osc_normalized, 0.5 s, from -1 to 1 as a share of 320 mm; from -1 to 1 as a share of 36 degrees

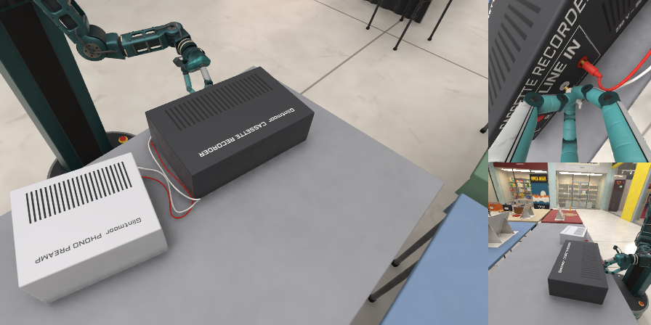R 518 225 860, 66 -29 -69, -70 12 -71, 0, tips 0 2 144, 10 6 151, -10 6 151. Base. Camera 1076 -381 1563, -33 52 -79, 80 60 6

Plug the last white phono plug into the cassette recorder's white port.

[0.026, -0.009, -0.002, 0.000, 0.000, 0.000, 0.57, 0.000, 0.005, -0.006, 0.003, 0.003, 0.003, 0.000, 0.000, 0.000, 0.000, 0.000, 0.001]
